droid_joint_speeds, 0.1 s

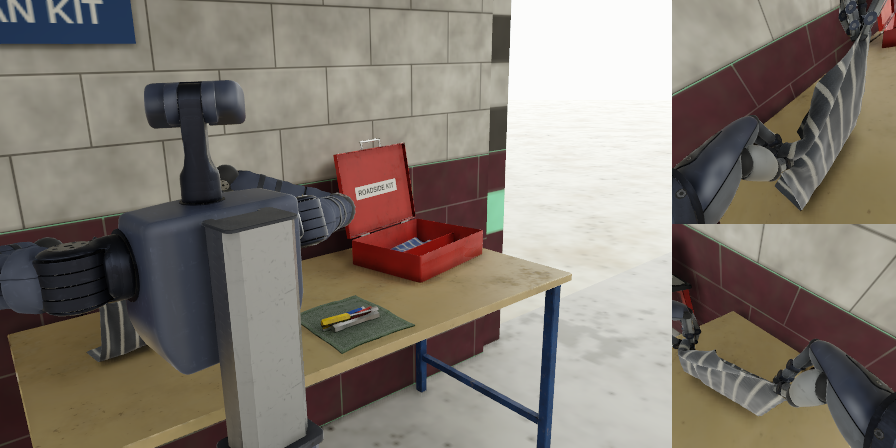R joints 71 57 -57 116 65 -71 56, 552 -182 290, 5 30 -95, 99 8 8, 0, tips 17 41 125, 22 50 125, 8 48 126, -13 47 121, -28 49 109. L joints 86 43 -95 103 67 -35 45, 573 44 190, 1 -34 -94, -85 50 -19, 0, tips 15 -43 124, 22 -51 126, 4 -48 126, -13 -47 122, -28 -49 110. Torso joints 731. Base. Camera -832 429 697, 74 -62 -25, -65 -76 -4

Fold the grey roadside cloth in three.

[-0.12, 0.12, 0.00, 0.17, 0.11, -0.01, 0.06, 1.00, 0.000, 0.000, 0.000, 0.000, 0.000, 0.000, 0.000, 0.000, 0.000, 0.000, 0.000, 0.000, 0.000, 0.000, 0.000, -0.13, 0.06, 0.00, 0.23, -0.36, -0.12, 0.33, 1.00, 0.000, 0.000, 0.000, 0.000, 0.000, 0.000, 0.000, 0.000, 0.000, 0.000, 0.000, 0.000, 0.000, 0.000, 0.000, 0.000, 0.000, 0.000, 0.00]
